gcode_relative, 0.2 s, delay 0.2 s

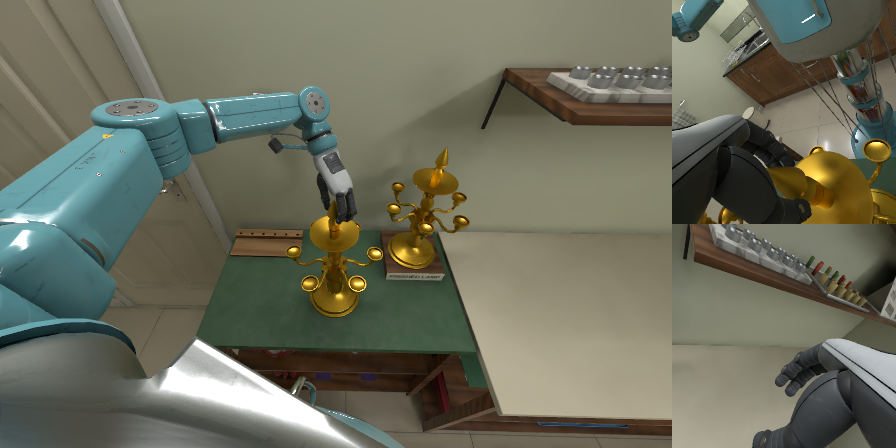R 455 -332 583, 5 12 -99, 91 -41 0, 52, tips 15 13 124, 24 80 125, 6 80 125. L 470 216 385, 1 1 -100, 44 90 1, 36, tips 15 -21 124, 23 -72 125, 6 -72 126. Base. Camera 92 34 780, 63 30 -72, 43 -90 0

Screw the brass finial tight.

T1 G91 G1 X0.0 Y0.0 Z0.0 A0.0 B0.0 C0.0 S52.3
T2 G91 G1 X0.6 Y0.2 Z-0.8 A0.0 B0.1 C21.3 S41.5
T2 M100 (thumb) -0.1 -1.9 0.0
T2 M100 (index) -0.1 1.4 0.0
